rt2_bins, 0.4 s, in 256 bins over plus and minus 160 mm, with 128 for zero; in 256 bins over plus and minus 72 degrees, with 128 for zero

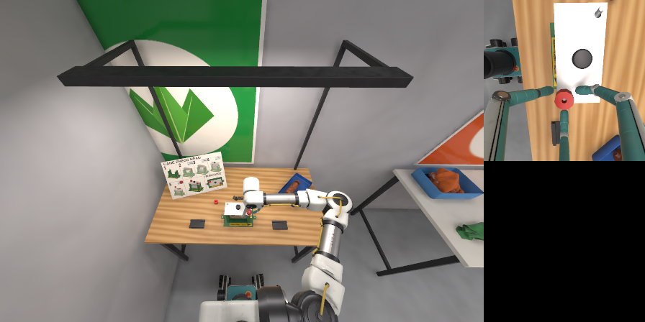R 472 -57 161, 0 0 -100, 84 -55 0, 45, tips 0 -28 200, 25 15 200, -25 14 199. Base. Camera 59 -8 1115, 66 -1 -76, -2 -100 0

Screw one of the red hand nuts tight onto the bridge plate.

0 128 128 128 128 128 216 191 128 128 128 128 128 128 128 128 128 128 128 128
